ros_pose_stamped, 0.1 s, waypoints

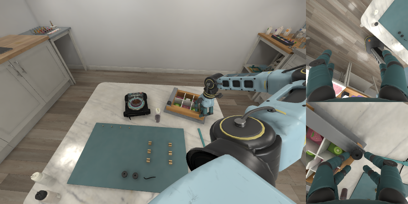R 255 -584 94, 0 0 -100, -89 46 0, 31, tips 18 -24 131, 19 24 131, -19 22 130, -19 -23 131. L 359 370 475, 0 0 -100, -19 -98 0, 112, tips 19 66 131, 19 -66 131, -19 -66 131, -19 66 131. Base. Head -43 46. Camera 111 -56 654, 51 -48 -71, -68 -73 0
right_pose: {position: {x: 0.2553, y: -0.5837, z: 0.0943}, orientation: {x: 0.520, y: -0.854, z: 0.001, w: 0.001}}
right_gripper: {position: 0.0312}
right_thumb: {thumb_x: 0.0184, thumb_y: -0.0237, thumb_z: 0.1310}
right_index: {index_x: 0.0186, index_y: 0.0238, index_z: 0.1308}
right_middle: {middle_x: -0.0186, middle_y: 0.0225, middle_z: 0.1305}
right_ring: {ring_x: -0.0186, ring_y: -0.0232, ring_z: 0.1311}
left_pose: {position: {x: 0.3587, y: 0.3699, z: 0.4751}, orientation: {x: -0.995, y: 0.095, z: 0.000, w: 0.001}}
left_gripper: {position: 0.1117}
left_thumb: {thumb_x: 0.0186, thumb_y: 0.0661, thumb_z: 0.1310}
left_index: {index_x: 0.0186, index_y: -0.0661, index_z: 0.1310}
left_middle: {middle_x: -0.0186, middle_y: -0.0661, middle_z: 0.1311}
left_ring: {ring_x: -0.0186, ring_y: 0.0661, ring_z: 0.1310}
base: {forward: 0.0000, left: 0.0000, turn_left: 0.000}
head: {pan: -0.750, tilt: 0.795}

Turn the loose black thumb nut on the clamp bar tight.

right_pose: {position: {x: 0.2425, y: -0.5821, z: 0.0936}, orientation: {x: 0.759, y: -0.651, z: 0.000, w: 0.001}}
right_gripper: {position: 0.0315}
right_thumb: {thumb_x: 0.0184, thumb_y: -0.0246, thumb_z: 0.1303}
right_index: {index_x: 0.0186, index_y: 0.0235, index_z: 0.1307}
right_middle: {middle_x: -0.0186, middle_y: 0.0221, middle_z: 0.1306}
right_ring: {ring_x: -0.0186, ring_y: -0.0235, ring_z: 0.1312}
left_pose: {position: {x: 0.3588, y: 0.3704, z: 0.4750}, orientation: {x: -0.996, y: 0.088, z: -0.001, w: 0.001}}
base: {forward: -0.0001, left: 0.0001, turn_left: 0.000}
head: {pan: -0.745, tilt: 0.794}
